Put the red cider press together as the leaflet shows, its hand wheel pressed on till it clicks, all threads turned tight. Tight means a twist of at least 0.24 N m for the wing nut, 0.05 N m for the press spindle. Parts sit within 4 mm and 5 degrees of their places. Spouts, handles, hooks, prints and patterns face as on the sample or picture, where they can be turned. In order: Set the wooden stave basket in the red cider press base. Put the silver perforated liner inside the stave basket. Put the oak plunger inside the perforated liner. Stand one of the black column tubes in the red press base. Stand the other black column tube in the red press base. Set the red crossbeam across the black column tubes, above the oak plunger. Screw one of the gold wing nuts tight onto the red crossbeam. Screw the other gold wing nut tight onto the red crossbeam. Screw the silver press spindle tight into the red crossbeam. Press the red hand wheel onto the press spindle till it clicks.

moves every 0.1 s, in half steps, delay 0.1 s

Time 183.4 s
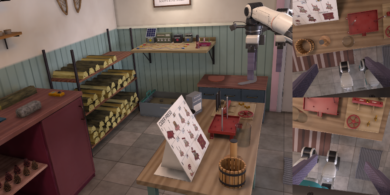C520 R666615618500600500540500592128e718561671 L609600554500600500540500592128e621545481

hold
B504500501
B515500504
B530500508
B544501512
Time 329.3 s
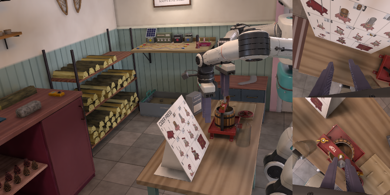C520 R593643608500600500483500599020e630575674 L555640535500600500498500600041e579548468

R500502500500596500500
R500502500500604500500
R500502500500606500500
R500502500500606500500
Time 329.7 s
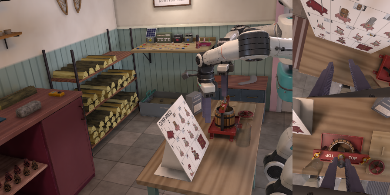C520 R593643608500600500552500585020e630577674 L555640535500600500498500600041e579548468

R500502500500604500500
R500502500500604500500
R500502500500606500500e500500500
R500502500502606500500
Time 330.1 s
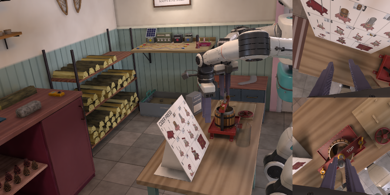C520 R593643608500600500595500533020e630579674 L555640535500600500498500600041e579548468

R500502500502604500500
R500502500500604500500
R500502500500606500500
R500502500502606500500
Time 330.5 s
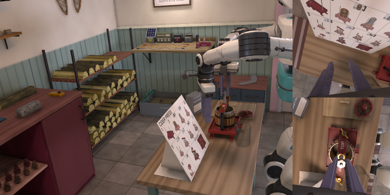C520 R593643608500600500590500456020e630580674 L555640535500600500498500600041e579548468

R500502500502604500500
R500502500500604500500
R500502500500606500500
R500502500500606500500
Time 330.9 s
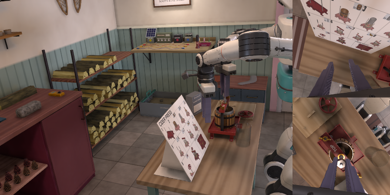C520 R593643608500600500523500403020e631582673 L555640535500600500498500600041e579548468

R500502500500604500500
R500502500500604500500
R500502500500606498500
R500502500500606498500
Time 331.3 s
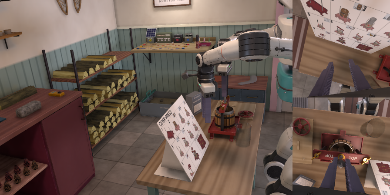C520 R593643608500600500447500415020e631585673 L555640535500600500498500600041e579548468

R500502500500604500500
R500502500502604500500
R500502500500602498500
R500502500500590500500
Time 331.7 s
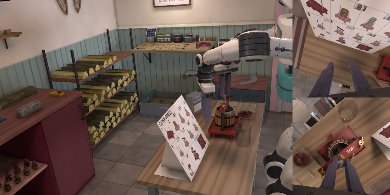C520 R593644608500600500403500477020e631589672 L555640535500600500498500600041e579548468

R500502500500572500500
R500500500500542498500
hold
hold
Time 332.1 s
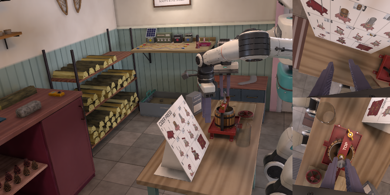C520 R593644608500600500402500521020e632591671 L555640535500600500498500600041e579548468

hold
R500500500500500500512
hold
hold
hold
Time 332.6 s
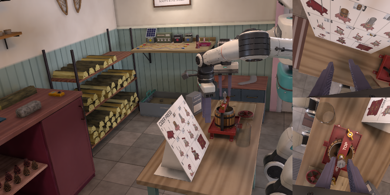C520 R593644608500600500402500521032e632591671 L555640535500600500498500600041e579548468

R500500500500484500500
R500500500500456500500
R500500502500430500500
R500500500500410500500
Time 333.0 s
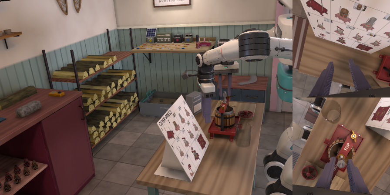C520 R593644608500600500400500499032e632591671 L555640535500600500498500600041e579548468

R500500500500400500500
R500500500500396500500
R500500500500394500500
R500500500500394500500
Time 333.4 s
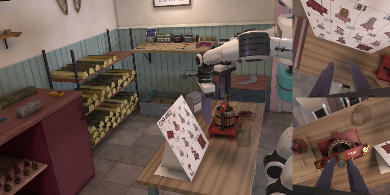C520 R593644608500600500427500431032e631588672 L555640535500600500498500600041e579548468

R500500500500396500500
R500500500498396500500
R500500500498394500500
R500500500500394500500
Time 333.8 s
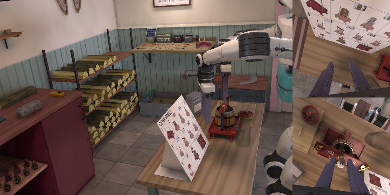C520 R593644608500600500498500400032e631585673 L555640535500600500498500600041e579548468

R500500500500396500500
R500500500500396500500e498484502
R500500500500396500500
R500500500500394500500
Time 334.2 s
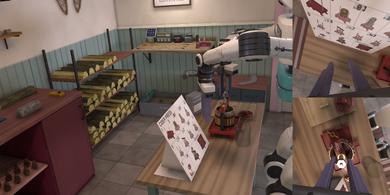C520 R593644608500600500562500421032e630582673 L555640535500600500498500600041e579548468

R500500500498394500500
R500500500498396500500
R500500500500396500500
R500500500500394500500
